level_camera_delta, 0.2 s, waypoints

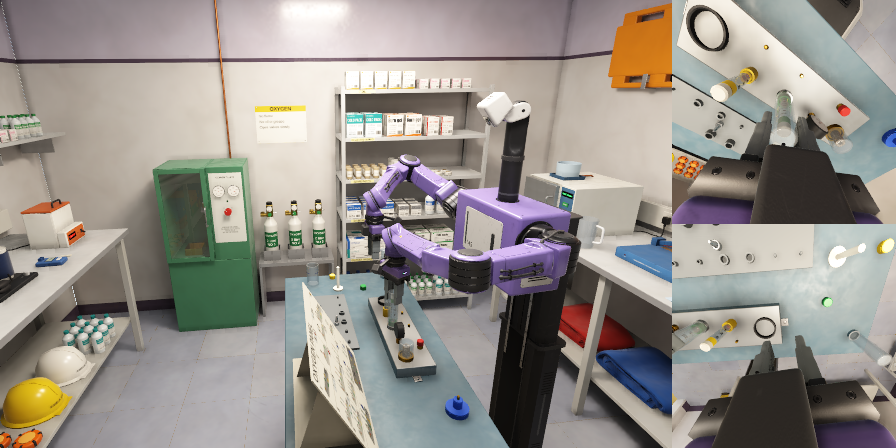R 133 579 1377, -1 100 0, -23 0 97, 32. L 178 642 1153, 0 100 0, 54 0 -84, 34. Base. Camera 792, 0 32 95, 100 1 0

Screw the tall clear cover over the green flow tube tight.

R500500500 L500500500500572500490 B500500500
